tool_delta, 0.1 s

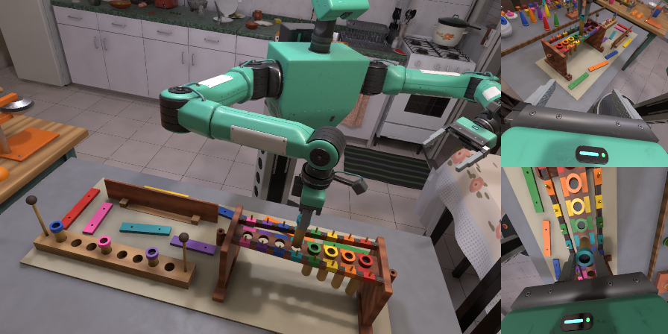R 184 537 523, 0 100 1, -21 0 -98, 33. L 602 453 734, -76 59 -29, -36 0 93, 110. Base. Camera 811, 6 60 80, 100 -10 0

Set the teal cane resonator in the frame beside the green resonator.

R501500509499501500494 L500500500500500500500 B500500500
